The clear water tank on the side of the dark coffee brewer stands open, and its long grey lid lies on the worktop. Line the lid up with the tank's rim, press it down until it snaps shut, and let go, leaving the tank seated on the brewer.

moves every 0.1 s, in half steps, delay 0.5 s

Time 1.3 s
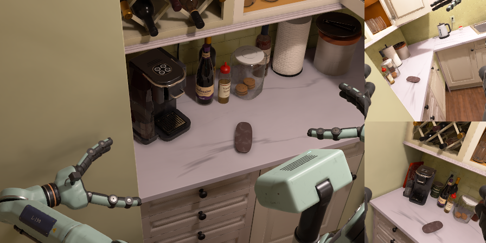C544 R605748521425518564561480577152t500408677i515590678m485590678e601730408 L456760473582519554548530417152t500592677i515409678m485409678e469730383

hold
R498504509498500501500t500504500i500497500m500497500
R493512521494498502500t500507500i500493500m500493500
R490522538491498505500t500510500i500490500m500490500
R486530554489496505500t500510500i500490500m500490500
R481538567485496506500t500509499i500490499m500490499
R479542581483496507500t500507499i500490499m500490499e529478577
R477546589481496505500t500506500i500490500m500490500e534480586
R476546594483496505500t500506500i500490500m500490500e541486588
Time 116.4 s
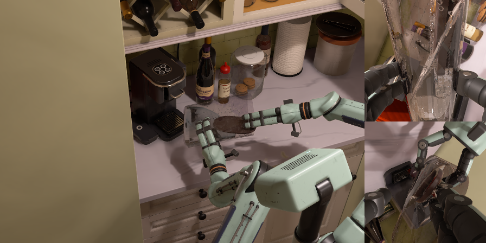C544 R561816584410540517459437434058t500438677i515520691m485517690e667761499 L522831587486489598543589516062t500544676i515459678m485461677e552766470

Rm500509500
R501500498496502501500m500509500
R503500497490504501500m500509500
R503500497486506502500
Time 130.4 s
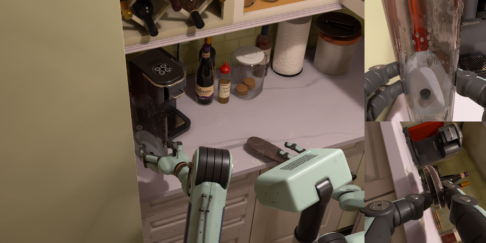C544 R595868581418491557529408526023t500501672i515532692m485561684e700827483 L472837570447525581584503554062t500543676i515458679m485460677e516745465

R499518502e501526496
R499522502e499534496
R499520502e499530496
R500516500e498524499
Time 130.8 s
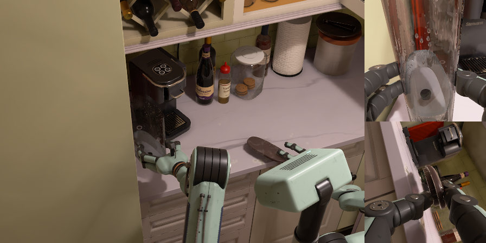C544 R595868581418491557529408526023t500501672i515532692m485561684e700827483 L471837570447525581584502555062t500543676i515458679m485460677e515745465

R500516500
R499514498
R499510498e500516494
R501506498e500514494
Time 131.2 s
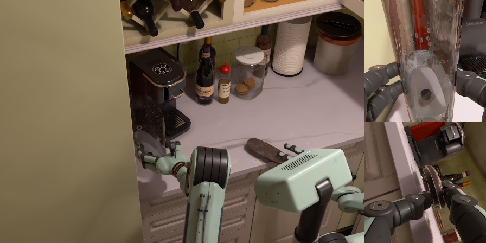C544 R595871581418491557529408526023t500501672i515532692m485561684e700833482 L471837570447525581584502555062t500543676i515458679m485460677e515745465

Re501506496
hold
hold
hold
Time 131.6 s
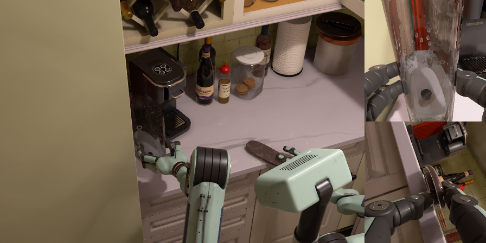C544 R595875581418491557529408526023t500501672i515532692m485561684e700837482 L471837570447525581584502555062t500543676i515458679m485460677e515745465

hold
Rt500494500i500499500
Rt500485502i500499500
Rt500479506i500499500
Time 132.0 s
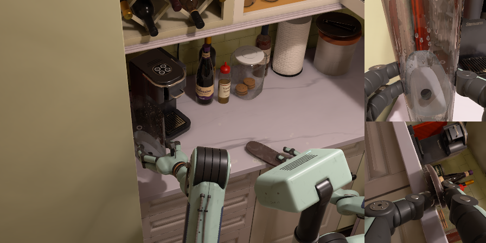C544 R595875581418490557529408526022t500502672i515533692m485561684e700837482 L471837570447525581584502555062t500543676i515458679m485460677e515745465

R500500500t500475508
Rt500476505
Rt500480502
Rt500482500
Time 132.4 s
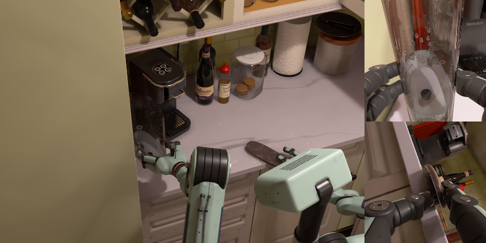C544 R595875581419490557529408526025t500499672i515533692m485561684e700837481 L471837570447525581584502555062t500543676i515458679m485460677e515745465

Rt500483499i500499500
hold
hold
R500492500
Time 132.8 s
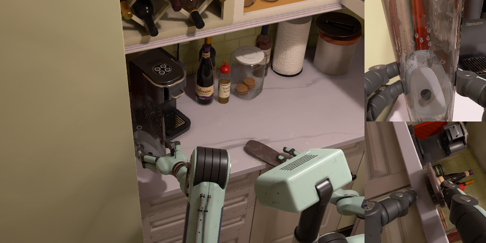C544 R595875581419491557529408526055t500469680i515533692m485561684e700837482 L471837570447525581584502555062t500543676i515458679m485460677e515745465

R500484500
R499480498
R499480498t500498499
R500480500t500494499
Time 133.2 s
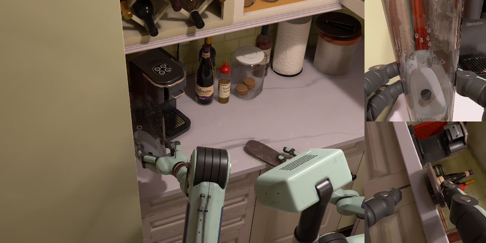C544 R595875581419491557529408526074t500451679i515533692m485561684e700837482 L471837570447525581584502555062t500543676i515458679m485460677e515745465

R502484499t500492499
R501490498t500492499
Rt500494499
hold
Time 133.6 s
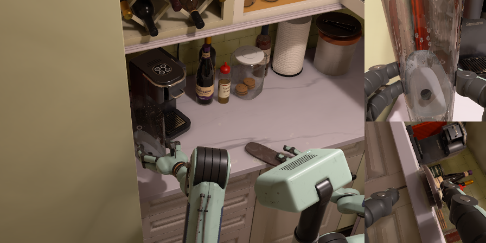C544 R595873581418491557529408526074t500450679i515532692m485561684e700835481 L471837570447525581584502555062t500543676i515458679m485460677e515745465

R500500500t500498499
hold
hold
R512500490 L500496508
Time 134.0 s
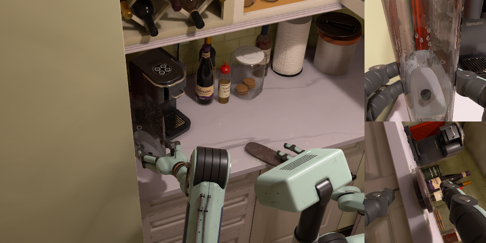C544 R595870581419491557529408526083t500441677i515532692m485561684e701834481 L471837570447525581584502555062t500543676i515458679m485460677e515745465

R524498481 L498496517
R536498471 L499496525
R542496466498500501500 L498494530
R542486466493500504500 L499496535505502503500
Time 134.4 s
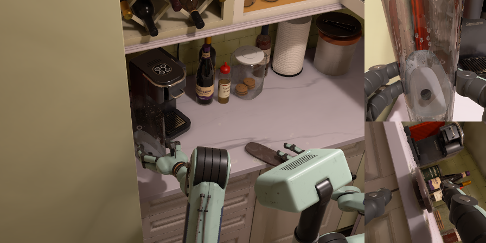C544 R595870581419491557529408526085t500439676i515532692m485561684e701834481 L471837570447525581584502555062t500543676i515458679m485460677e515745465

R536472471488498510500 L499494542
R519458485483496513500 L497496549505500503500
R505448496480496516500 L495496551
R498444501478496517500 L498496552505500503500
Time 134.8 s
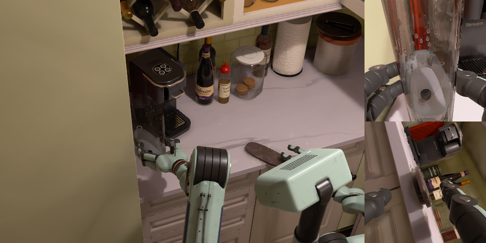C544 R600870577419491557529408526085t500439676i515532692m485561684e703830475 L471837574447525581584502555062t500543676i515458679m485460677e516747467

R498444501478498518500 L498496552
R498444501476498519500 L495494551505502503500
R498444499476496517500 L493494550
R498444501478496517500 L490496546
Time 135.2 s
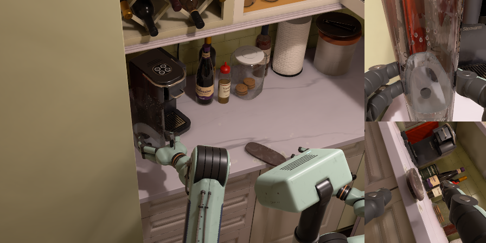C544 R606863572419491557535413536085t500439676i515532692m485561684e704818472 L470837584446523581584502555062t500543676i515458679m485460677e516752473

R498448501478498517500 L489496542
R500454500481498515500 L487496537503500503500
R500460500485498512500 L484494533
R499470498488498510500 L481496530
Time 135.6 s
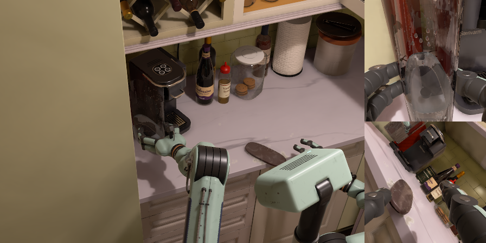C544 R606851573419491557544427551085t500439676i515532692m485561684e702804472 L469837596447522582584501555062t500543676i515458679m485460677e516759479

R499480498491500507500 L483494530e494522516
R499490498 L483496528e496522516
L485496527e492520515
R502498499 L484496523e489520513
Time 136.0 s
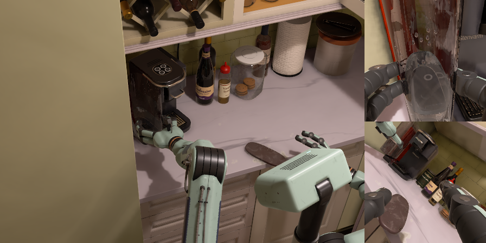C544 R606841573418491557551441563085t500439676i515532692m485561684e699793473 L466838605446521582584502555062t500543676i515458679m485460677e514764483

L485498521e491518511
L490496517e494516510
L492496515e494514510
L492500510e496514509
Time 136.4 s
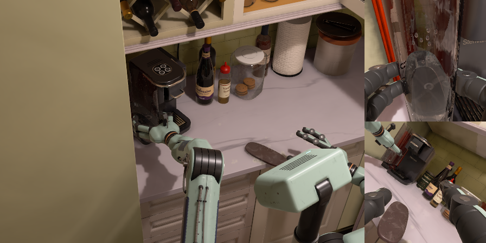C544 R605838573419491557553447566085t500439676i515532692m485561684e698789472 L462838612446521582584502555062t500543676i515458679m485460677e513769487

L492500508
L497494505
hold
hold
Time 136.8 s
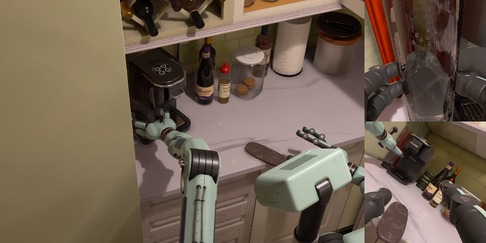C544 R606837573419491557553446566085t500439676i515532692m485561684e698790472 L460839616446521582584502555062t500543676i515458679m485460677e511773489

hold
L499496502504500499500
L498498507
L498500507
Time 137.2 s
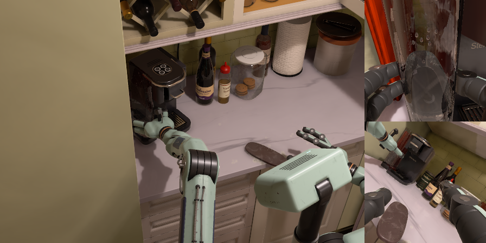C544 R606837573419491557553446566085t500439676i515532692m485561684e698790472 L458840618446521582584502555062t500543676i515458679m485460677e511774490

L499502502
L499504498
L499504498
L502504499
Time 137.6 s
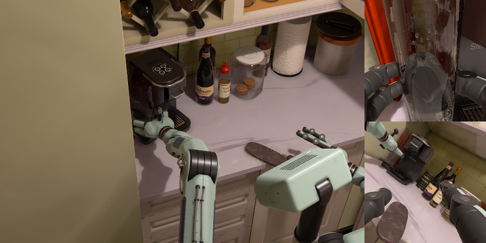C544 R606837573419491557553446566085t500439676i515532692m485561684e698790472 L458840619447521582584500555062t500543676i515458679m485460677e510775490

L502504499
L501504498
L499502498
L501500498
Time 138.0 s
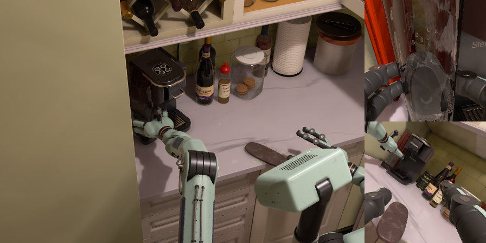C544 R606837573419491557553446566085t500439676i515532692m485561684e698790472 L458842620447521582584500555062t500543676i515458679m485460677e510777491

hold
hold
L500504500500500500500t500484497i500513497m500512498
Lt500501500i500501500m500501500
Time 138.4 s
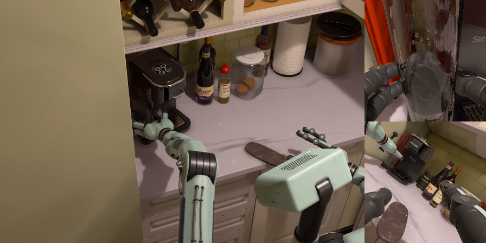C544 R606837573419491557553446566085t500439676i515532692m485561684e698790472 L458844620447520582584500555062t500543676i515458679m485460677e510778492

Li500499500m500499500
hold
Lt500499500i500499500m500499500
Lt500501500i500499500m500499500
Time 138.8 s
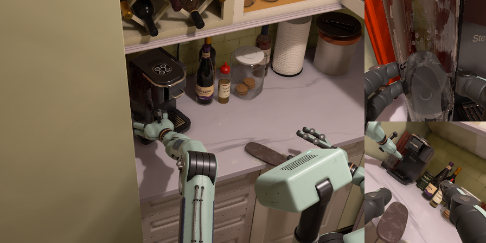C544 R606837573419491557553446566085t500439676i515532692m485561684e698790472 L458844620447520582584501554062t500543676i515458679m485460677e510778492

L499502498t500504500i500495500m500495500
Lt500509500i500491499m500490500
Lt500511500i500490499m500488500
Lt500506500m500492500
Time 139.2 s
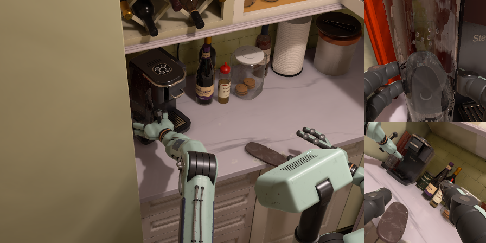C544 R606837573419491557553446566085t500439676i515532692m485561684e698790472 L458844620446520582584501555066t500546676i515457679m485458677e510778492

hold
hold
hold
hold
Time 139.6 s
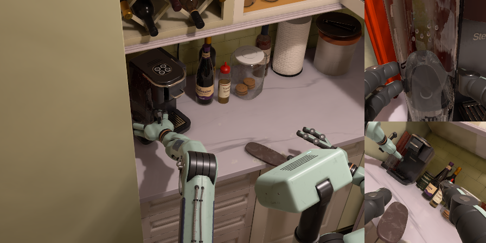C544 R606837573419491557553446566085t500439676i515532692m485561684e698790472 L458844620447520582584501554075t500550676i515452679m485453678e510778492

hold
hold
L501500502
hold
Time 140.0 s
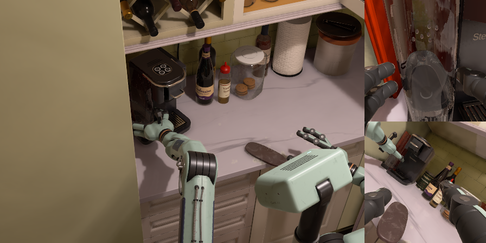C544 R606837573419491557553446566085t500439676i515532692m485561684e698790472 L458844620447520582584501554088t500556676i515446678m485446678e510778492

hold
hold
L506498486
L515496473
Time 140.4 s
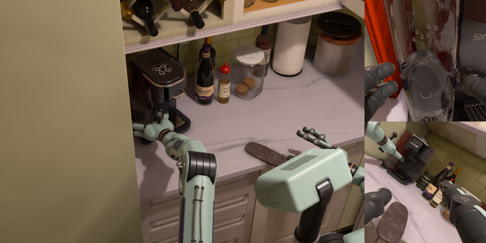C544 R606837573419491557553446566085t500439676i515532692m485561684e698790472 L458844620447520582584501554088t500556676i515446678m485446678e510778492

L522494461
L525492454
L528494451
L527492449
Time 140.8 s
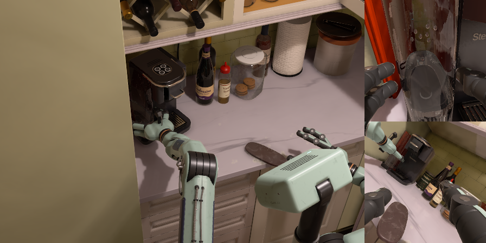C544 R606837573419491557553446566085t500439676i515532692m485561684e698790472 L458844620446520582584501555088t500556676i515446678m485446678e510777491

L531492446498502499500
L532492442495504497500
L533488439488510493500
L535488439479516491500
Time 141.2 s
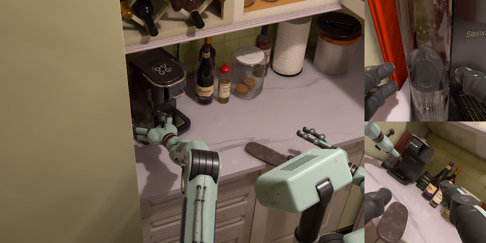C544 R606837573419491557553446566085t500439676i515532692m485561684e698790472 L463843611447520582584500554088t500556676i515446678m485446678e513770487

L535488439474518488500
L535488439474520488500e471432433
L534488441476520488500
L532490443476518488500
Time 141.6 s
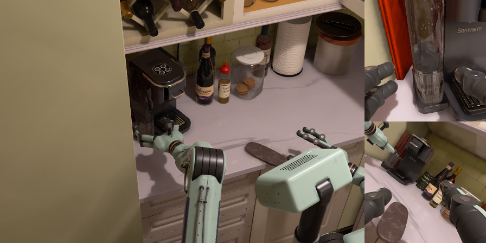C544 R606837573419491557553446566085t500439676i515532692m485561684e698790472 L470842599449523583585501552088t500556676i515446678m485446678e513759479

L526490451478516489500
L522492461481514493500
L517494470486510494500
L511496480490508494500
